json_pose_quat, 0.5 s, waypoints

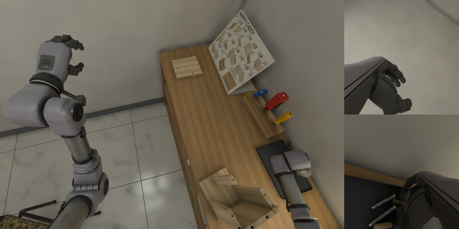R 296 -615 781, 0 0 -100, -20 -98 0, 6, tips 15 31 108, 22 61 109, 5 44 74, -11 40 66, -27 37 59. L 581 294 1250, 74 4 -67, -67 9 -73, 36, tips 15 -21 124, 23 -73 125, 5 -72 125, -13 -73 122, -33 -73 109. Base. Head 0 66. Camera 220 0 1609, 41 0 -91, 0 -100 0
{"right": {"position": [0.296, -0.615, 0.781], "rotation": [0.000, -0.995, 0.101, -0.002], "gripper": 0.006, "thumb": [0.015, 0.031, 0.108], "index": [0.022, 0.061, 0.109], "middle": [0.005, 0.044, 0.074], "ring": [-0.011, 0.040, 0.066], "little": [-0.027, 0.037, 0.059]}, "left": {"position": [0.581, 0.294, 1.250], "rotation": [0.313, -0.623, 0.669, -0.258], "gripper": 0.036, "thumb": [0.015, -0.021, 0.124], "index": [0.023, -0.073, 0.125], "middle": [0.005, -0.072, 0.125], "ring": [-0.013, -0.073, 0.122], "little": [-0.033, -0.073, 0.109]}, "base": [0.000, 0.000, 0.000], "head": [0.000, 1.150]}

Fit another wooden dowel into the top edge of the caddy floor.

{"right": {"rotation": [0.001, -0.995, 0.101, -0.002], "gripper": 0.000, "thumb": [0.015, 0.036, 0.108], "index": [0.022, 0.055, 0.109]}, "left": {"position": [0.581, 0.294, 1.251], "thumb": [0.015, -0.021, 0.125], "index": [0.023, -0.072, 0.125], "middle": [0.005, -0.073, 0.125], "little": [-0.034, -0.073, 0.109]}}
